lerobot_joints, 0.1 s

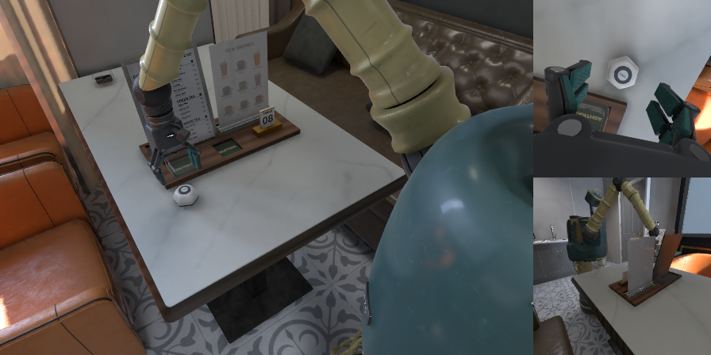R joints 142 11 -15 108 7 -42 22, 655 -395 96, -12 12 -98, 72 69 0, 92. Torso joints 530. Base. Camera 304 290 718, 12 -74 -67, -99 -14 -2
{"j1.pos": 142.3, "j2.pos": 11.0, "j3.pos": -14.6, "j4.pos": 108.3, "j5.pos": 7.4, "j6.pos": -41.9, "j7.pos": 22.2, "grip.pos": 82, "t1.pos": 529.8, "forward.pos": 0.0, "left.pos": 0.0, "turn_left.pos": 0.0}

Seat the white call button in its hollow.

{"j1.pos": 140.9, "j2.pos": 11.3, "j3.pos": -14.1, "j4.pos": 108.0, "j5.pos": 7.2, "j6.pos": -41.5, "j7.pos": 21.6, "grip.pos": 82, "t1.pos": 529.6, "forward.pos": -0.1, "left.pos": 0.0, "turn_left.pos": 0.0}
